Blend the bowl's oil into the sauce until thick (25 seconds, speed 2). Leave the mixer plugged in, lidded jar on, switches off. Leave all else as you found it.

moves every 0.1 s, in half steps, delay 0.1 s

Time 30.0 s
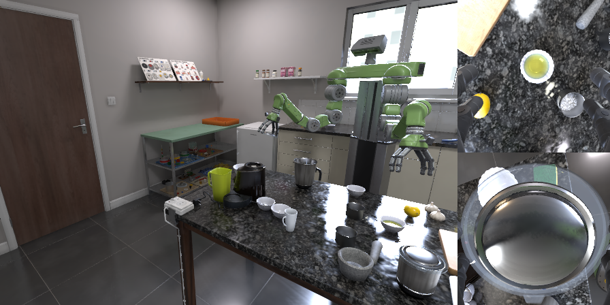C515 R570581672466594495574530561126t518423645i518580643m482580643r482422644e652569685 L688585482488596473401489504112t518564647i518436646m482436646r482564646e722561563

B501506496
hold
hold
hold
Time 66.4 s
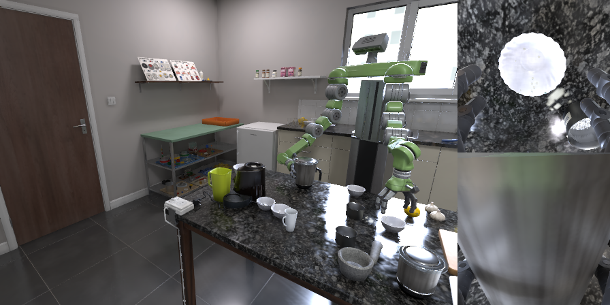C515 R617632598531510406405500468123t518433647i518572647m482565647r482436647e655578676 L678628482500600500400500498106t518561647i518440647m482439647r482561647e713564550

Rt500526503i500459504m500459500r500538501
Rm500459500r500538501
Ri500464503
Rr500538500
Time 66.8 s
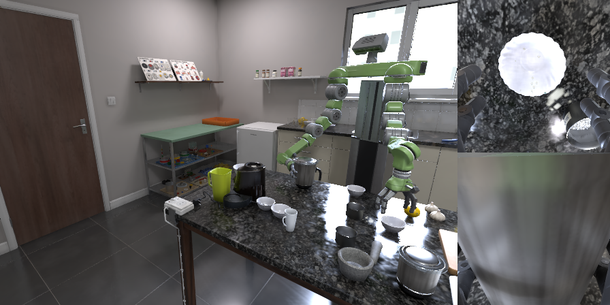C515 R616632598531510406405500468115t518435647i518566648m482563647r482438647e655578676 L678628482500600500400500498106t518561647i518440647m482439647r482561647e713564550

hold
hold
hold
hold
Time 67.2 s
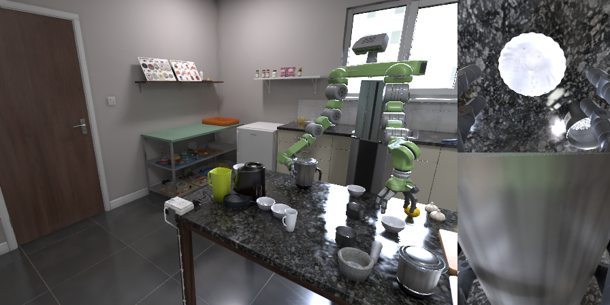C515 R616632598531510406405500468115t518435647i518566648m482563647r482438647e655578676 L678628482500600500400500498106t518561647i518440647m482439647r482561647e713564550

hold
hold
hold
hold
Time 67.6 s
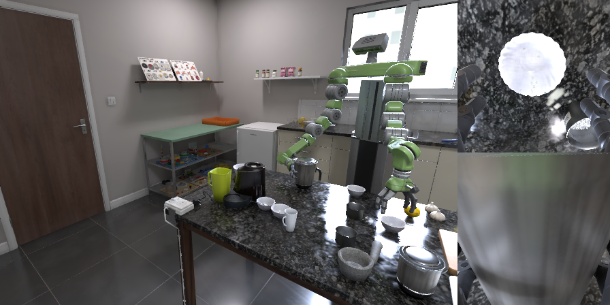C515 R616632598531510406405500468115t518435647i518566648m482563647r482438647e655578676 L678628482500600500400500498106t518561647i518440647m482439647r482561647e713564550

hold
R502464502
R498432500500502500500
R477406494498514502500
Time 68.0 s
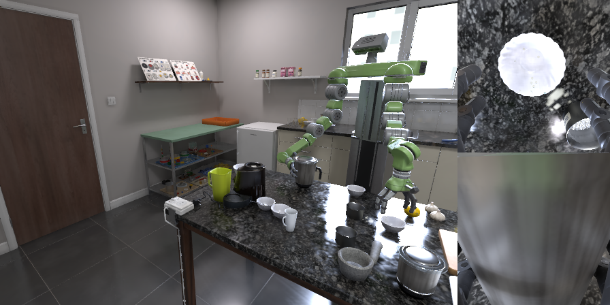C515 R616625598531511405405500469115t518435647i518566648m482563647r482438647e659577678 L678628482500600500400500498106t518561647i518440647m482439647r482561647e713564550

R455400490498528500500
R434400483498538500500
R423410475498544500500
R414418469498544502500
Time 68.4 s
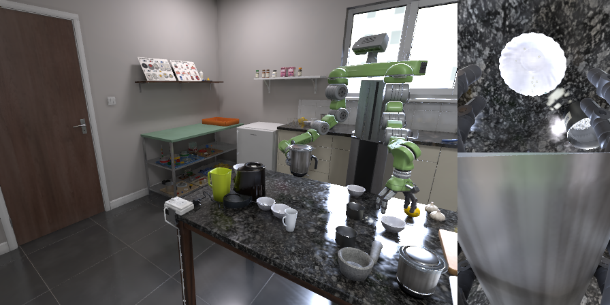C515 R605608595509511401400500491115t518435647i518566648m482563647r482438647e666574680 L678628482500600500400500498106t518561647i518440647m482439647r482561647e713564550

R411420465498544502500
R409424462498542500500
R409428460498538500500
R408430458500536502500
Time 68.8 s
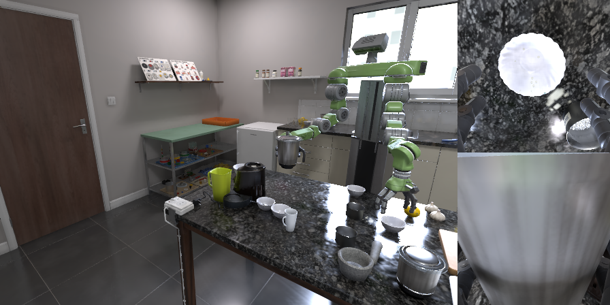C515 R584592586478510403402501522115t518435647i518566648m482563647r482438647e668569678 L678628482500600500400500498106t518561647i518440647m482439647r482561647e713564550

R404432455500534502500
R403438451500532502500
R401442451500528502500
R401446451500526502500
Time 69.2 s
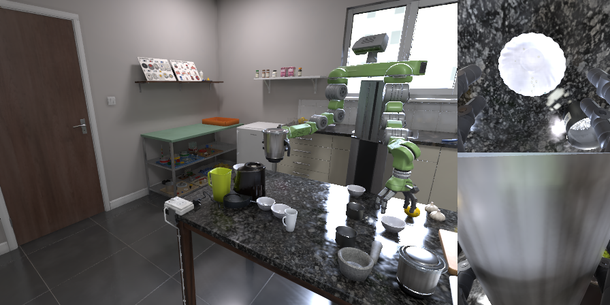C515 R562579576456510411410500544115t518435647i518566648m482563647r482438647e659562670 L678628482500600500400500498106t518561647i518440647m482439647r482561647e713564550

R401450451502524502500
R411458452502518502500
R422468460502514502500
R442486472502510500500
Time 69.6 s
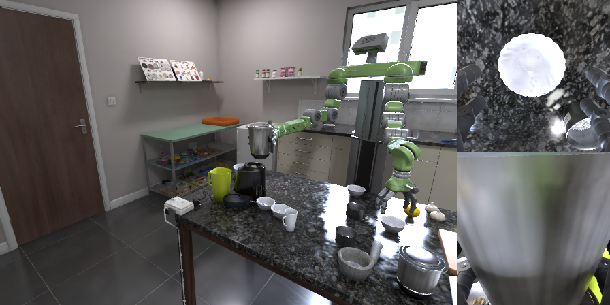C515 R541571565443509418418500557115t518435647i518566648m482563647r482438647e643550658 L678628481500600500400500498106t518561647i518440647m482439647r482561647e714565551

R464502484500506500500
R485520495
R498526502502502502500
R504516503
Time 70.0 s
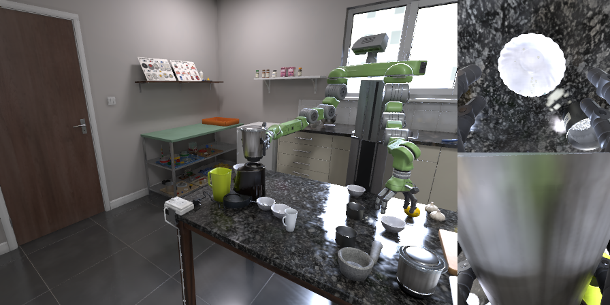C515 R533575562440510421420500560115t518435647i518566648m482563647r482438647e635549652 L678628482500600500400500498106t518561647i518440647m482439647r482561647e714565551

hold
hold
hold
hold
